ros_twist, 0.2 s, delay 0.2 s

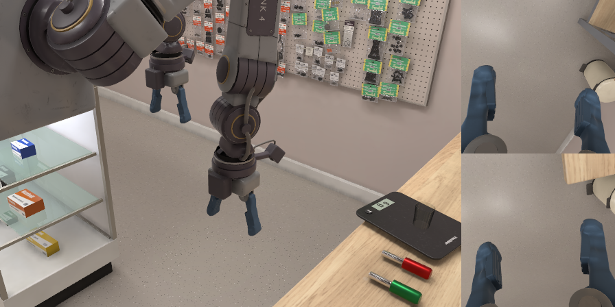R 199 -309 196, 0 0 -100, 0 -100 0, 72. L 306 -56 286, 0 0 -100, 0 -100 0, 72. Base. Camera -290 -696 636, 69 56 -46, 63 -78 1

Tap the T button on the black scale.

right_twist: {linear: {x: 0.000, y: 0.000, z: 0.000}, angular: {x: 0.00, y: 0.00, z: 0.00}}
right_gripper: {position: 0.072}
left_twist: {linear: {x: 0.000, y: 0.000, z: 0.000}, angular: {x: 0.00, y: 0.00, z: 0.00}}
left_gripper: {position: 0.072}
cmd_vel: {linear: {x: 0.046, y: -0.005}, angular: {z: 0.52}}
